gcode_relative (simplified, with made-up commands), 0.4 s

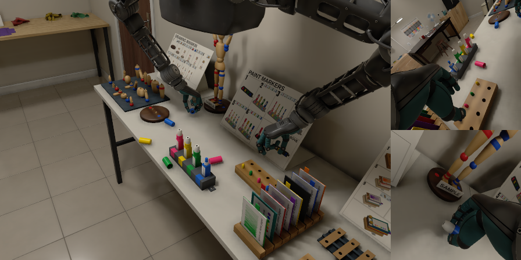R -214 -290 840, 8 14 -99, -85 53 0, 19, tips 15 28 124, 24 61 125, 6 63 126, -10 40 63. L -78 271 962, 0 0 -100, -70 71 0, 40, tips 15 -19 125, 24 -75 125, 7 -74 125, -10 -40 66. Base. Camera 683 706 1585, -57 -62 -54, -74 67 1

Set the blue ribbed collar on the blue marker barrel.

T1 G91 G1 X23.1 Y31.2 Z54.7 A-8.5 B5.4 C-8.6 S4.1
T1 M100 (index) -1.0 -2.0 -0.8
T1 M100 (middle) 0.1 -1.2 -0.7
T1 M100 (ring) 0.0 0.1 -4.1
T2 G91 G1 X0.0 Y0.0 Z0.0 A0.0 B0.0 C0.0 S40.2
